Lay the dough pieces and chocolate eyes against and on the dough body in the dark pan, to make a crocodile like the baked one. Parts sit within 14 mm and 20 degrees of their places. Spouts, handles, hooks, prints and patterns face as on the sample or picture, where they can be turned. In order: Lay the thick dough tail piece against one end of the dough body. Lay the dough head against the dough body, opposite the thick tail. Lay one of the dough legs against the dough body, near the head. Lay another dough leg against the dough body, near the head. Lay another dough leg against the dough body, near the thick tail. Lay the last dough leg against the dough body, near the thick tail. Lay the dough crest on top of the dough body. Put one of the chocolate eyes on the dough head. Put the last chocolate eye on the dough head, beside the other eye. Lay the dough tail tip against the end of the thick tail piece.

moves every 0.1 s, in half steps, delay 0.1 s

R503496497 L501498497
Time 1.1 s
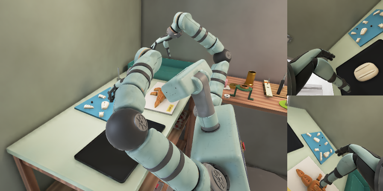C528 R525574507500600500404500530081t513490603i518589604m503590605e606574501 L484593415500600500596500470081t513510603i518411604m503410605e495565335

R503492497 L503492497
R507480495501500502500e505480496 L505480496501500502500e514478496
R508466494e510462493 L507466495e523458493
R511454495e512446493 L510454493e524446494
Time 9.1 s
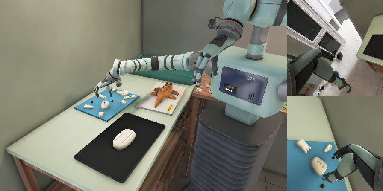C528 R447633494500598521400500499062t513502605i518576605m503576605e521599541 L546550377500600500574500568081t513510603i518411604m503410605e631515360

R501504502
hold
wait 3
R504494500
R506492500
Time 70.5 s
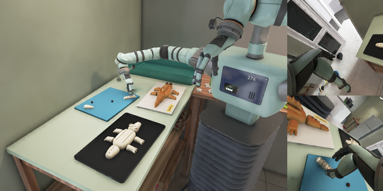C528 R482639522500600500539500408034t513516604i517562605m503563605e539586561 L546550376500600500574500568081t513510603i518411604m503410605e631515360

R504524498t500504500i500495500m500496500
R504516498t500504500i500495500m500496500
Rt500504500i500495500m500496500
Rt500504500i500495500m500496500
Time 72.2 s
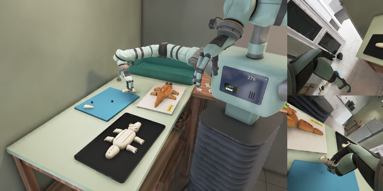C528 R482629511500600500546501411012t513525604i518549605m503551605e535580559 L546550377500600500574500568081t513510603i518411604m503410605e631515360

R503488394500478500500
R504494396498478501500e445514447 Le499500503
R504496396498478501500e445540441
R503496394497478499500
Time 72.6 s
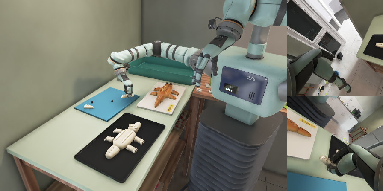C528 R482626488500600501561501421012t513525604i518549605m503550605e523577548 L546550376500600500574500568081t513510603i518411604m503410605e631514360

R503496393498478501500
R502496391498476501500
R504496392498476501500
R504496392498478501500
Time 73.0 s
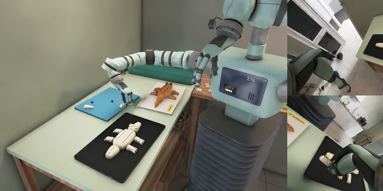C528 R482627465501600501574500433012t513525604i518549605m503550605e511587532 L546550377500600500574500568081t513510603i518411604m503410605e631515361

R505498394498478501500
R504500396498478501500
R504504401499480503500
R504510407499482503500
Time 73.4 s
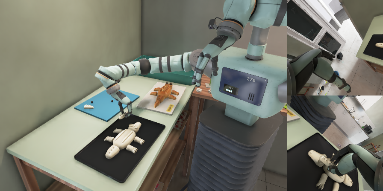C528 R482627441501600501584500447012t513525604i518549605m503550605e503592509 L546550376500600500574500568081t513510603i518411604m503410605e631515361

R505518429
R505524455498498501500
R504516479
hold
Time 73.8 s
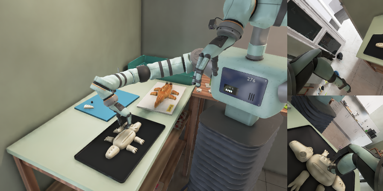C528 R482632425501600501589500454012t513525604i518549605m503550605e502596491 L546550376500600500574500568081t513510603i518411604m503410605e631515361

hold
hold
R504510500
R504522498
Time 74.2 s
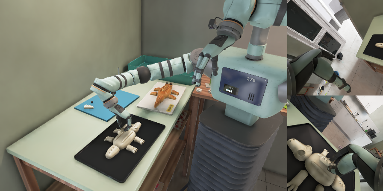C528 R482632425500600500589500454012t513525604i518549605m503550605e502596491 L546550377500600500574500568081t513510603i518411604m503410605e631515361

R504524498
R504520500
R503516501
R503510501
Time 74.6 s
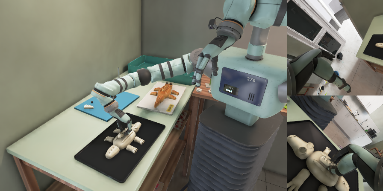C528 R482638424500600500589500454012t513525604i518549605m503550605e503599491 L546550376500600500574500568081t513510603i518411604m503410605e631515361

hold
hold
hold
Rt501503499i500498499m500499499
Rt499500500i500500501m500499500
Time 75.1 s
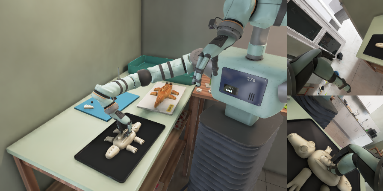C528 R482639425500600500589500454011t513526604i518549605m503550605e503600491 L546550376500600500574500568081t513510603i518411604m503410605e631515361

Rt500499500i500501500m500501500
Rt500498500i500502500m500502500
Rt500498500i500503499m500503500
Rt500497500i500503500m500504500
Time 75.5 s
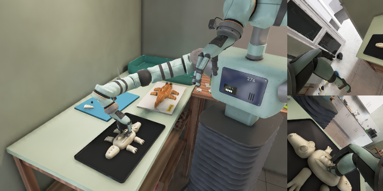C528 R482639424500600500589500454015t512524604i518550605m503551605e503600491 L546550376500600500574500568081t513510603i518411604m503410605e631515361

Rt500492500i500510500m500510500
Rt500494500
Rt500496500i500508500
Ri500505500
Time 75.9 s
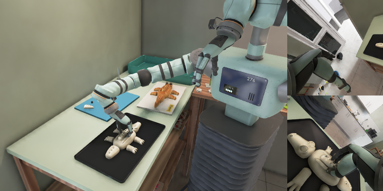C528 R482639425500600500589500454027t512518604i518557605m503559605e503600491 L546550376500600500574500568081t513510603i518411604m503410605e631515361

hold
Ri500503500
R504486500i500503501
R503464501
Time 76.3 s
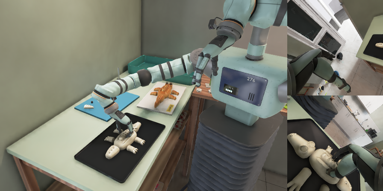C528 R482639425500600500589500454032t512517604i518561605m503562605e503600491 L546550377500600500574500568081t513510603i518411604m503410605e631515361

R496454521500504500500i500500501
R485464556500508500500i500498500
R477478584500516500500
R470488599500526500500
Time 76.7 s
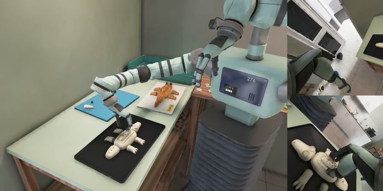C528 R481632430500600500587500451033t512517604i518563606m503562605e502596497 L546550376500600500574500568081t513510603i518411604m503410605e631515361

R470492604500532500500
R471494606500534500500
R470496604502534499500
R470498604502534499500
